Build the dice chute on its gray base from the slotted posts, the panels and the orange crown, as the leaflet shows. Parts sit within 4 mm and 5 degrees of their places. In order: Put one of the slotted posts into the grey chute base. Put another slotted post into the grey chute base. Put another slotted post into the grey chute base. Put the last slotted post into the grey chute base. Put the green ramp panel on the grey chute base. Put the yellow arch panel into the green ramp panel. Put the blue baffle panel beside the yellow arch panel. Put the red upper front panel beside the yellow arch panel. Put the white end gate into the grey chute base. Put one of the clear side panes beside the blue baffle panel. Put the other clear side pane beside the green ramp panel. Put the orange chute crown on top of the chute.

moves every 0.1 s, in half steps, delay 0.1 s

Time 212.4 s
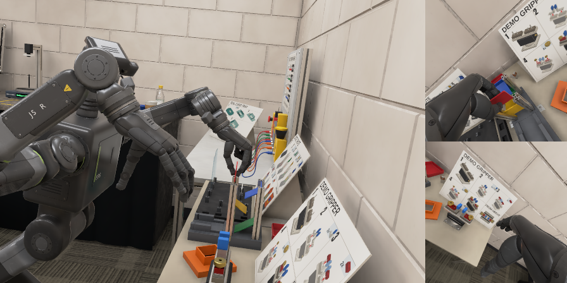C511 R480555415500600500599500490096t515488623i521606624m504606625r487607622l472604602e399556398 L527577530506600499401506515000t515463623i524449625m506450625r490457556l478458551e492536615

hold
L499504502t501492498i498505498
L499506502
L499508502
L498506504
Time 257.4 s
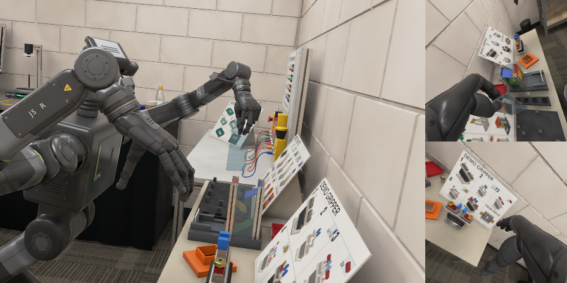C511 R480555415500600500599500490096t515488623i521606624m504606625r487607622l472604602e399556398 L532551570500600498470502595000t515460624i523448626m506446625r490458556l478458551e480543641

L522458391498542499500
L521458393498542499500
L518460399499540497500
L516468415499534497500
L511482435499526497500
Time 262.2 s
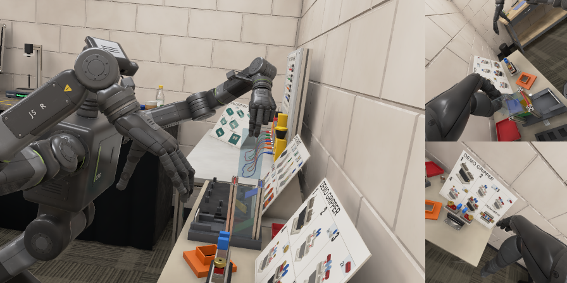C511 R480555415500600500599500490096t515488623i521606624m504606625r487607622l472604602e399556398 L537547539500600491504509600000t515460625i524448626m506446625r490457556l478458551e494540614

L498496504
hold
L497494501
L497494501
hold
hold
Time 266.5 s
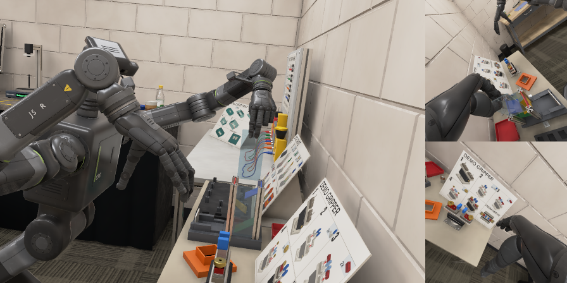C511 R480555415500600500599500490096t515488623i521606624m504606625r487607622l472604602e399556398 L537548539499599490503510599000t515461624i524448626m506446625r490457556l478458551e494541614

L498498504
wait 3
L498508504
L497520503
L498540504
L498554504e502528521
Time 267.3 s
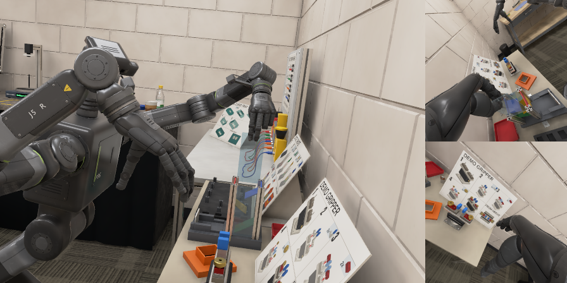C511 R480555415500600500599500490096t515488623i521606624m504606625r487607622l472604602e399556398 L537552539499599490503510599000t515461624i524448626m506446625r490457556l478458551e494544616

L498566504e500532524
L498570504
L497572503
L497574501
L499572502
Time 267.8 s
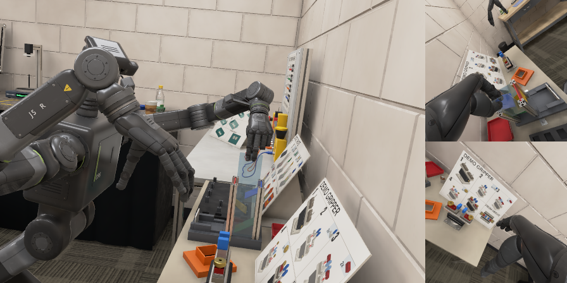C511 R480555415500600500599500490096t515488623i521606624m504606625r487607622l472604602e399556398 L537570539499599490503510599000t515461624i524448626m506446625r490457556l478458551e494553621

L498570504e500534515
L498564504e498530514
L498554504i498507497m500504498e497526512
L498536504498500499500e499520506
L498524504e497512507
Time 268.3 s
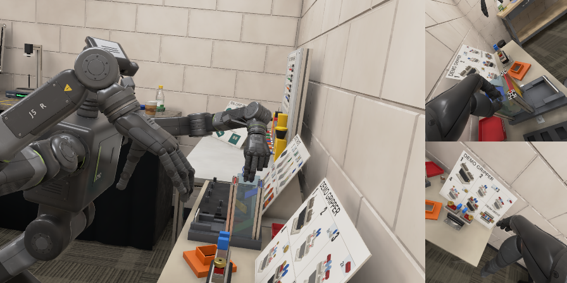C511 R480555415500600500599500490096t515488623i521606624m504606625r487607622l472604602e399556398 L538585539499599489503511599000t515461624i524448626m507446625r490457556l478458551e494561625

L497512501
L497504501t502492497i498505498m499504498
Lt501497499i499502499m500501499
Lt500501500i500499500m500499500
Lt500501500m500498500
Lt500502500i500498500m500498500
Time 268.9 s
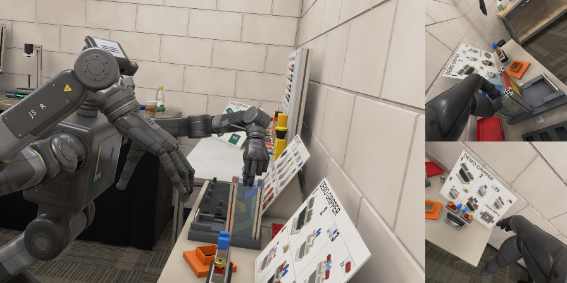C511 R480555415500600500599500490096t515488623i521606624m504606625r487607622l472604602e399556398 L537587539499599489503511599002t515462624i524446626m506444625r490457556l478458551e494561625

Lt500502500i500498500m500498500
Lt500505500i500493500m500495500r500501502l500501501
Li500493500
Lr500500505l501502505
Lr500501504l501501503
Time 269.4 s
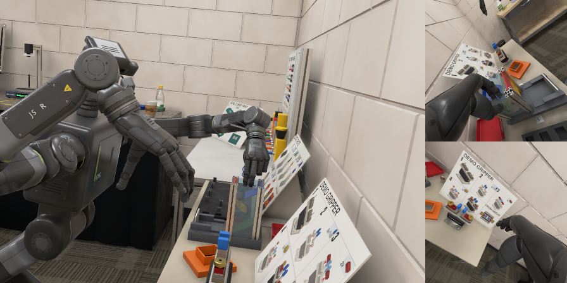C511 R480555415500600500599500490096t515488623i521606624m504606625r487607622l472604602e399556398 L537587539499599489503511599013t515467624i524439626m506439625r490458558l478459553e494561625

Lr500501507l501501506
hold
Lr500501504l500501504
Lr500500502
Lr500500501
hold
L499490502t500503500i500497499m500497500
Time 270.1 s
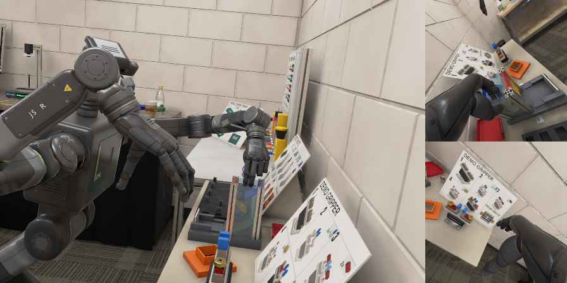C511 R480555415500600500599500490096t515488623i521606624m504606625r487607622l472604602e399556398 L537587539499599489503511599014t515467624i524438626m506439625r490460566l478461559e494561625

L499476502
L498456499500498500500t500505500i500496500m500495500
L493438495499494502500t500509500i500492500m500491500
L489438486498484504500t500513500i500487500m500487500
L484456476496470505500t500517500i500483500m500484500
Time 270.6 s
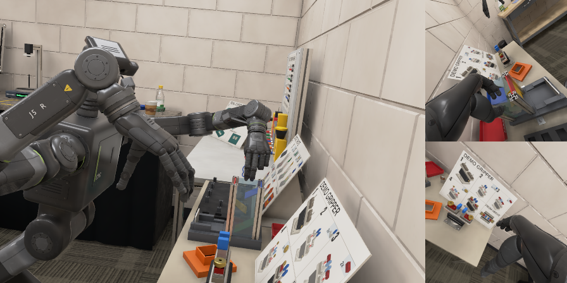C511 R480555415500600500599500490096t515488623i521606624m504606625r487607622l472604602e399556398 L537578538498599489500511599029t515475624i524431625m506431625r490460566l478461559e494557624

L481480468496460505500t500518500i500482500m500483500
L480496467496458505500t500516500i500485500m500484500e489476515
L480502465496458505500m500490500
L479506464495458507500
L479506464495458507500
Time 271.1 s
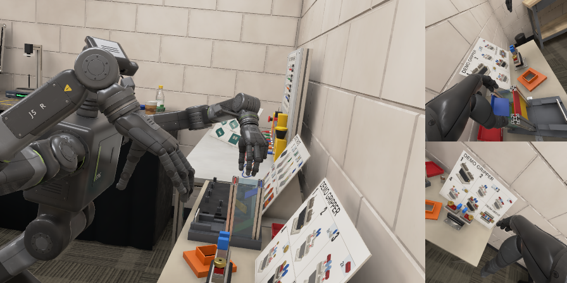C511 R480555415500600500599500490096t515488623i521606624m504606625r487607622l472604602e399556398 L533575530498599486467513594074t515498625i524409625m507408625r490460566l478461559e492551626

L479506464495458507500
L479506463496456505500
L479506463496456505500
L479506463496458505500
L479506464495458507500
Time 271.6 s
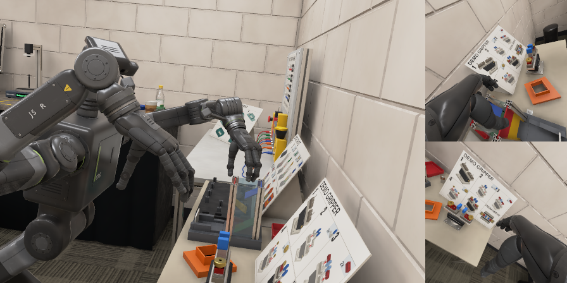C511 R480555415500600500599500490096t515488623i521606624m504606625r487607622l472604602e399556398 L528577519500598481433514573076t515499624i524408625m507408625r490460566l478461559e492544622

L479506464495458507500e504464460
L479506464495456507500
L480504465496456505500
L479506464495456507500
L479506463495458507500
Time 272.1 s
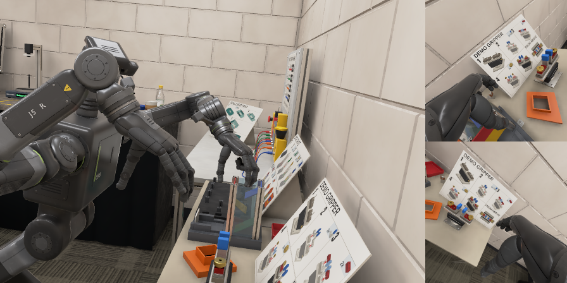C511 R480555415500600500599500490096t515488623i521606624m504606625r487607622l472604602e399556398 L523579510502598478411512544076t515499624i524408625m507408625r490460566l478461559e493537611

L479506464495458507500
L479506463496456505500
L479506464496456505500
L479508463496458505500e498478420
L479508464495458507500e494480419
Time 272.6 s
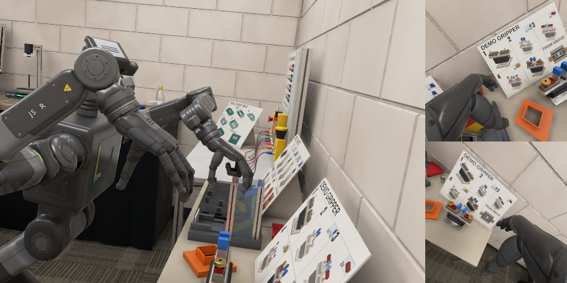C511 R480555415500600500599500490096t515488623i521606624m504606625r487607622l472604602e399556398 L518581500506597475401508509076t515499624i524408625m507408625r490460566l478461559e494533594

L479510464497458507500
L479516464497458507500
L479524463496458505500
L479534463496458505500e498528414
L481546468496462505500e503544423
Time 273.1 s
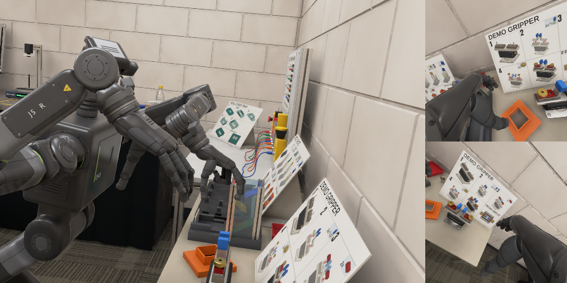C511 R480555415500600500599500490096t515488623i521606624m504606625r487607622l472604602e399556398 L514585492509596475403503476076t515499624i524408625m507408625r490460566l478461559e493533575

L484556476498470505500e507554440
L491560485499482502500e510560458
L494560493499490502500e512562473
L496556498e511554485
L497556503e511554494
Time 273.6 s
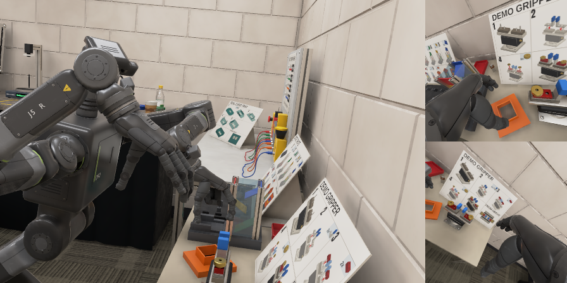C511 R480555415500600500599500490096t515488623i521606624m504606625r487607622l472604602e399555398 L512599487511596475409500458076t515499624i524408625m507408625r490460566l478461559e495547566

L497554501e510554493
L499554502e509556495
L499546502e506550496
L498536504e503542497
L499522502e502530496
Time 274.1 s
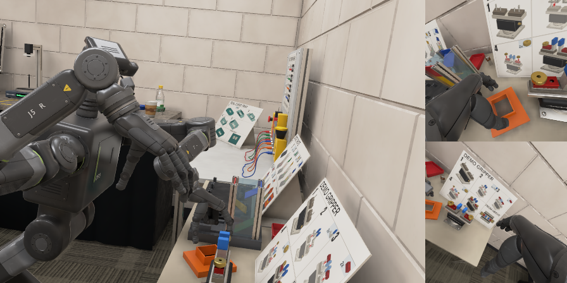C511 R480555415500600500599500490096t515488623i521606624m504606625r487607622l472604602e399555398 L511613487511596475409500458076t515499624i524408625m507408625r490460566l478461559e498559565

L499510502
L499502502
hold
hold
L498506504
L498514504t500498500i500503500m500503500
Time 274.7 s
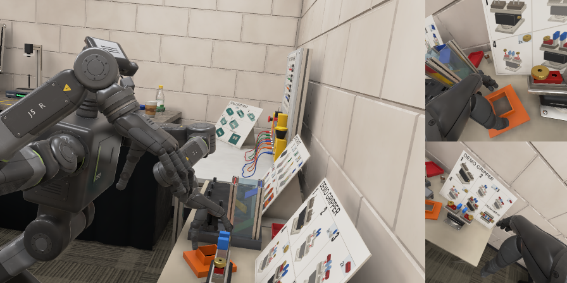C511 R480555415500600500599500490096t515488623i521606624m504606625r487607622l472604602e399555398 L511615487511596475409500458076t515499624i524408625m507408625r490460566l478461559e498561565

L500528504i500502500m500501500e501532498
L500534504498500499500t500493500i500504500m500503500r500500499l500500499e500546500
L500532504t500497500i500502500m500503500r499500500l501500500e500542500
L498520504t500496500i500503500
Lt500501500i499500500r500500501l500500501
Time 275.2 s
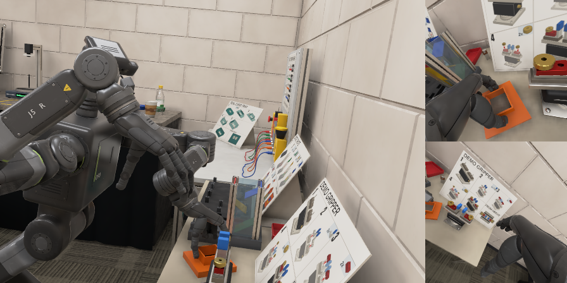C511 R480555415500600500599500490096t515488623i521606624m504606625r487607622l472604602e399556398 L512622487511596475409500458067t515494624i524412625m507412625r490460566l479461559e498569566

hold
Lt500501500i500499500
Lt500496500i500505500m499505500
hold
Lt500496500i500505500
Lt500501500i500505500m500505501
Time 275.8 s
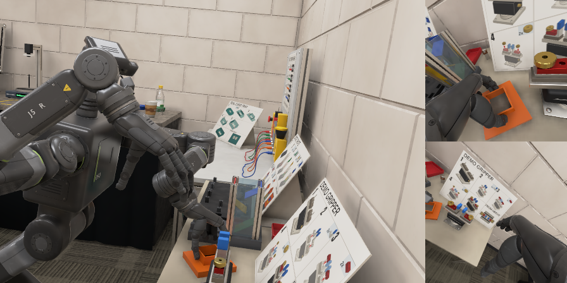C511 R480555415500600500599500490096t515488623i521606624m504606625r487607622l472604602e399556398 L512622487512596475409500458061t515492625i523417625m507415625r490460566l478461560e498569566

Li500505500
Li500505500m500505500
Li500505500m499505500
L497502501i501500500m499505500
Li500499500m500505500
Lm500505500
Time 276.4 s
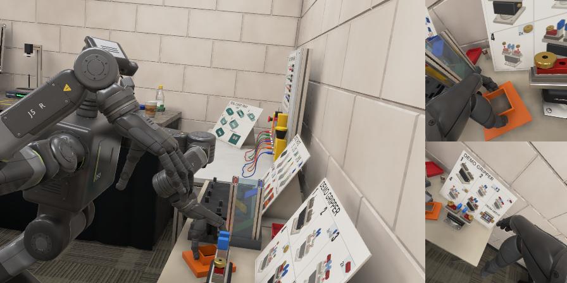C511 R480555415500600500599500490096t515488623i521606624m504606625r487607622l472604602e399556398 L512622487512596475409500458057t515494624i524421625m507422625r490460566l478461560e498569566

hold
Lm499500500
Lt500494500i500503500m499501500r500500499l501500499
Lt501489500i500505500m500504500r500500497l501500497
Lt501486499i500507499m500506499
Lr500500497l501500497
Lt501486499i499507499m499508499r500500497l501499497
Lr500500497
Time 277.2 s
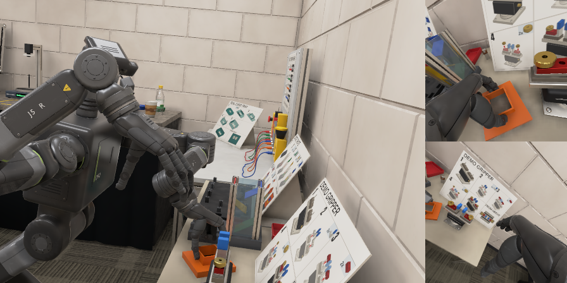C511 R480555415500600500599500490096t515488623i521606624m504606625r487607622l472604602e399556398 L512622487512596475409500458054t515491624i524423625m507423625r490460562l479461555e498569566

Lr500500497l500500498
Lr500500497l500500498
hold
Lr500499497l500499498
L499488502
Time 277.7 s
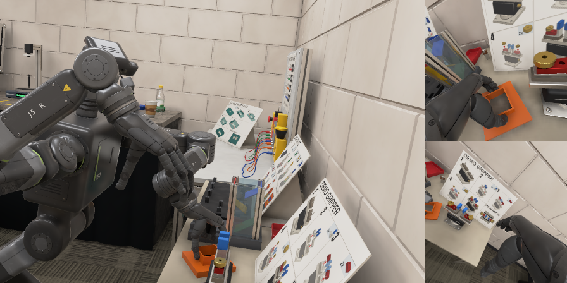C511 R480555415500600500599500490096t515488623i521606624m504606625r487607622l472604602e399555398 L512622487512596475409500459054t515491624i523423625m506423625r490459558l479460552e498569566

L499472502
L499442502
L497418503t500486499r499499499l500499499
L497402503e495432496
L499400502e490410493
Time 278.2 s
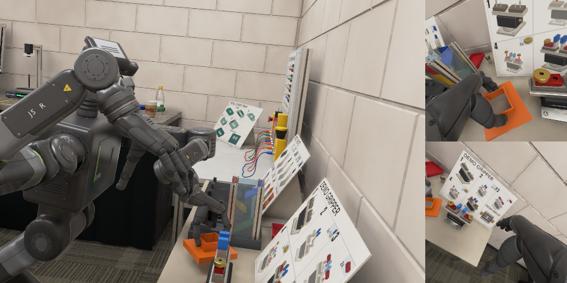C511 R480555415500600500599500490096t515488623i521606624m504606625r487607622l472604602e399555398 L512609487511596475409500458054t515491624i523423625m506423625r490458556l478459551e498561567

L499398502r500498499l500499500e484396497
L498400504e479400502
L502398510500502500500e479406513
L509402519500506500500e477412527
L522408540500514500500e483424554
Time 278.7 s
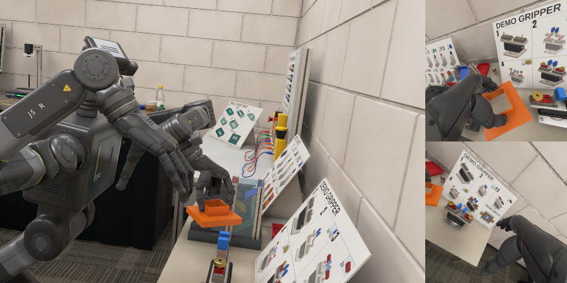C511 R480555415500600500599500490096t515488623i521606624m504606625r487607622l472604602e399555398 L512584489511596475408500460054t515491624i523423625m506423625r490457556l478458551e494537570

L536420562500522500500e495450585
L547436582500530500500e505480612
L555450594500536500500e510506620
L557464599500536500500e510528627
L559466600500536500500
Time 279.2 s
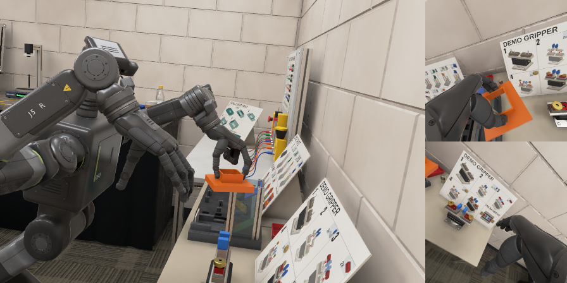C511 R480555415500600500599500490096t515488623i521606624m504606625r487607622l472604602e399555398 L524570508504596473401500484054t515491624i523423625m506423625r490457556l478458551e494533596

L556470597500536500500
L552474591500534500500
L541492575498528499500
L530514555500520500500
L517532531500512500500
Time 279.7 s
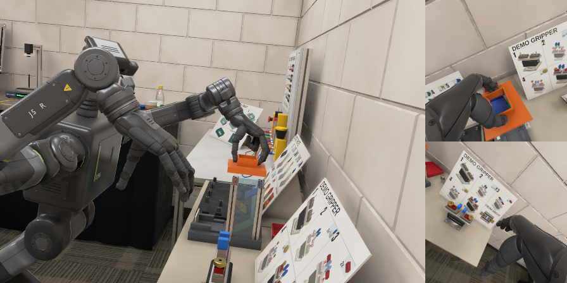C511 R480555415500600500599500490096t515488623i521606624m504606625r487607622l472604602e399556398 L536567527497596472400500510054t515491624i523423625m506423625r490457556l478458551e493542618

L507536514
L499530506
L498516504e498500504
L498508504e500500500
Le500500500
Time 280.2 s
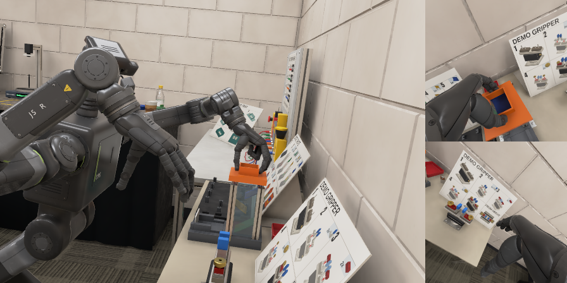C511 R480555415500600500599500490096t515488623i521606624m504606625r487607622l472604602e399556398 L537573529497596472401500512054t515491624i523423625m506423625r490457556l478458551e493545620

L498504504t499486499m501507498
hold
hold
hold
hold
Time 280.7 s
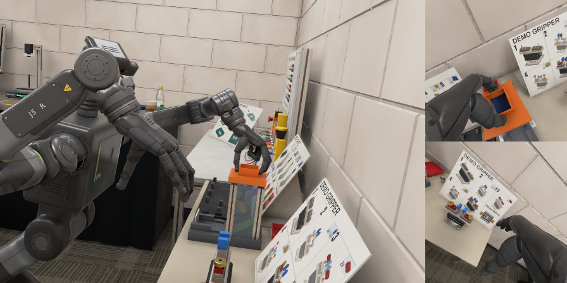C511 R480555415500600500599500490096t515488623i521606624m504606625r487607622l472604602e399556398 L537574529497596472401500512053t513491624i523423625m507423625r490457556l478458551e493545620

L500502504503502499500
L502504505506502496500
L502506505t502486499
L501504503
L499504502
L499504502
